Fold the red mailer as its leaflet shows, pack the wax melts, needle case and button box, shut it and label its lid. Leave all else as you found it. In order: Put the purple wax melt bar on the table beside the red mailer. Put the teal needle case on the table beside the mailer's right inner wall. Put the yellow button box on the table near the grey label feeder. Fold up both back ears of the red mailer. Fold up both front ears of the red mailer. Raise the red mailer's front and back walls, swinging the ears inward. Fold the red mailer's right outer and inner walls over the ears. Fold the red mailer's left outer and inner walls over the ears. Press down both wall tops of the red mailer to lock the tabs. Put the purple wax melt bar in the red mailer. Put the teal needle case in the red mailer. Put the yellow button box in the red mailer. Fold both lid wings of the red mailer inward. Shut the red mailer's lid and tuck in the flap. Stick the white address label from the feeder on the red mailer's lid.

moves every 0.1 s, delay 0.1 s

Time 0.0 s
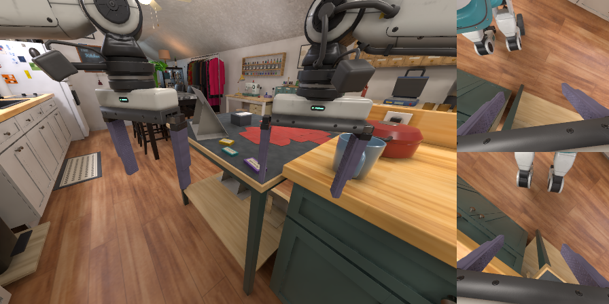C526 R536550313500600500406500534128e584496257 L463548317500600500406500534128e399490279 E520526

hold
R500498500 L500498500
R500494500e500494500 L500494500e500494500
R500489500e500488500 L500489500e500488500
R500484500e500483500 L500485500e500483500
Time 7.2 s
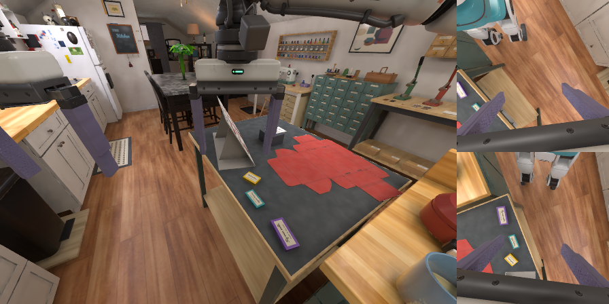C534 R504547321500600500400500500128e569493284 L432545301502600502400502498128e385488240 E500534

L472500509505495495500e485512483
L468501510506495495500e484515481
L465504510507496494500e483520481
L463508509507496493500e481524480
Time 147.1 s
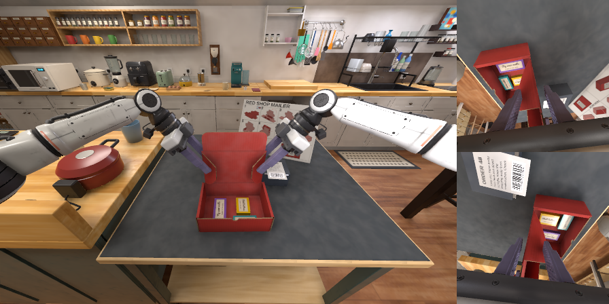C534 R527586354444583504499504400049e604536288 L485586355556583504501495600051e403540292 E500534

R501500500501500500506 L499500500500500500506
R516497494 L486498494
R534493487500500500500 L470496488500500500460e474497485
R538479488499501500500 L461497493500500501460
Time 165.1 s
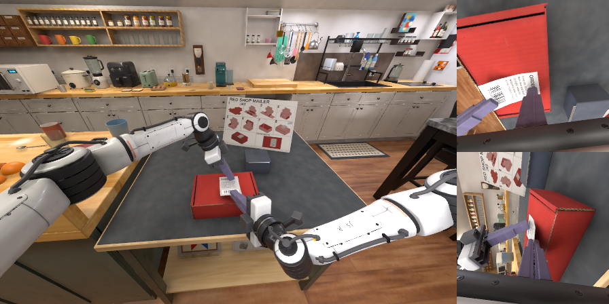C534 R505605341459532586502594466000e599550290 L505608362541591503493500600000e431546301 E500534

R500498501
R501498502
R502498500
R507498489e504496498
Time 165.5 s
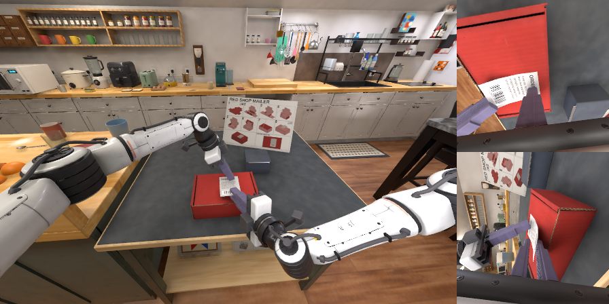C534 R505604341459532586502594466014e600550290 L505608362541591503493500600000e431546301 E500534

R515496482e513495493
R527488494e528487483
R535482509e537478475
R524488510e524484482
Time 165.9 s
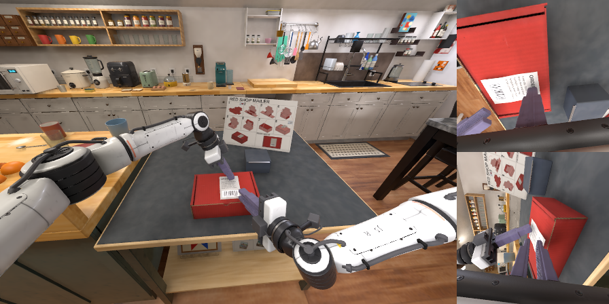C534 R514599337459532586502594466014e606546286 L505608362541591503493500600000e431546301 E500534

Re507496494
hold
hold
hold
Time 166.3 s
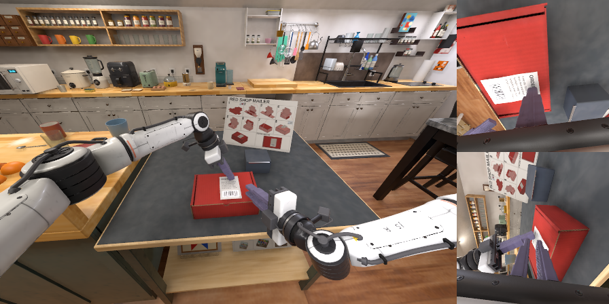C534 R518598339459532586502594466014e613542282 L505608362541591503493500600000e431546301 E500534

hold
R500501502
R501501503
hold
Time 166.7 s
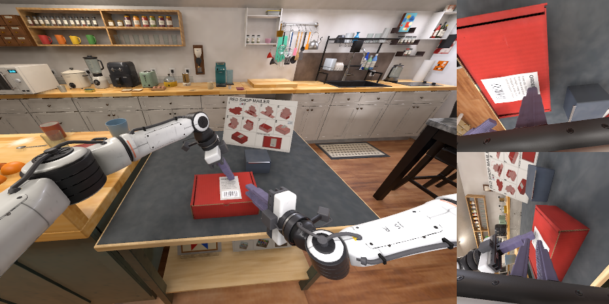C534 R518598339459532586502594466014e612542282 L505608362541591503493500600000e431546301 E500534

hold
R500501501
hold
R508498509 L501503495
R522492524e519494483 L501493485e488491500
R533489532498500500540e525490473 L502491477
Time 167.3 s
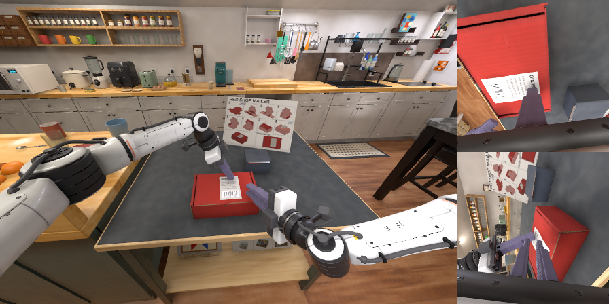C534 R519597341459532586502594466014e614542280 L505608361541591503493500600000e430546300 E500534

R538489531495500500540e524484472 L502498477
R540491529492500499540 L501509483
R542494527489500498540 L500512493
R543495525487500499540e510477481 L500509499
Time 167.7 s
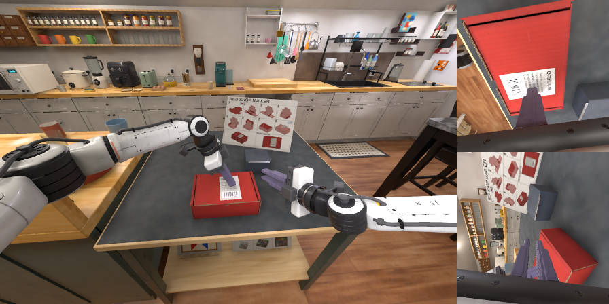C534 R535593355460538583503591459014e624535269 L505607352541591503493500600000e422544299 E500534

R542496523486500499527e501469489
R532496518489500500500e494466497 L500502495
R515496510e495481500 L501493486
Re498495501 L502491479
